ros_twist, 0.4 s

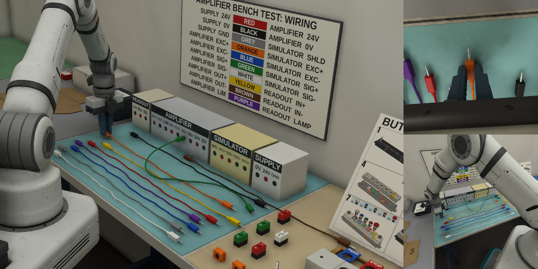R 648 155 25, 0 0 -100, 89 -45 0, 11. Base. Camera -719 -658 700, 86 31 -40, 35 -94 4

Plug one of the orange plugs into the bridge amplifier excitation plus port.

twist: {linear: {x: -0.004, y: -0.016, z: 0.105}, angular: {x: 0.00, y: 0.01, z: -0.50}}
gripper: {position: 0.000}
cmd_vel: {linear: {x: 0.000, y: 0.000}, angular: {z: 0.000}}
